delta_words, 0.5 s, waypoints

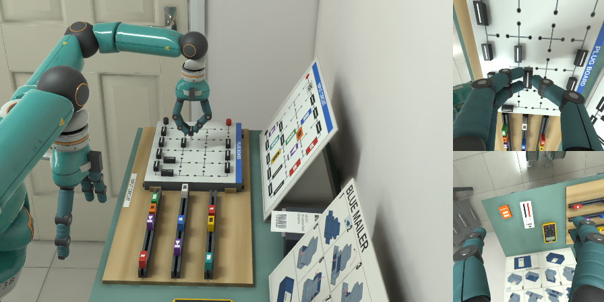R -229 626 809, 0 100 0, 16 0 99, 126, tips 0 -75 146, 12 74 147, -12 74 147. L -82 818 1469, -4 100 0, 100 4 -2, 8, tips 0 12 144, 12 -13 146, -12 -13 146. Base. Camera 931, 1 52 85, 100 -2 0

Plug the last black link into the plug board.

R right 0 L left 22 down 6 away 86 tipleft 1 close 8t500478488i500520491m500520491 B500500500
